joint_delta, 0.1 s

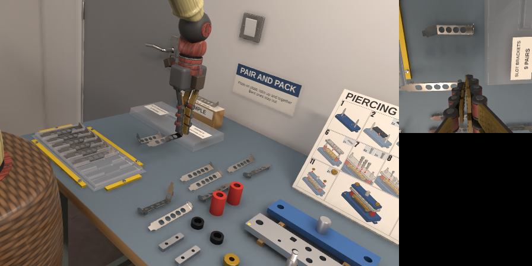R joints 0 13 36 91 -1 39 90, 580 4 86, 1 -1 -100, 100 1 1, 0. Torso joints 243. Base. Camera -69 -593 485, 70 57 -42, 68 -72 16

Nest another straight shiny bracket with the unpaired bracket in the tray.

R471443522568504473526499 B500500500
